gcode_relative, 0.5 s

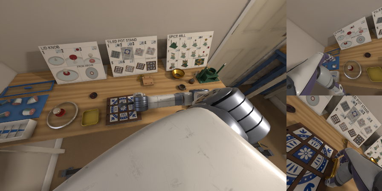R 394 -190 57, 0 -1 -100, 90 -44 0, 52, tips 15 1 125, 15 90 126, 6 45 63, -10 42 56, -22 42 51. L 522 275 448, 0 0 -100, -100 0 0, 96, tips 15 12 123, 21 -106 124, 4 -106 125, -13 -107 122, -28 -104 102. Base. Head -35 57. Camera 107 -40 661, 44 -31 -84, -57 -82 0

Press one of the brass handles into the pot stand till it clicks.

T1 G91 G1 X0.3 Y-0.1 Z-6.4 A0.0 B0.0 C0.0 S36.4
T1 M100 (thumb) 0.1 1.6 -0.4
T1 M100 (index) 0.8 -1.7 0.4
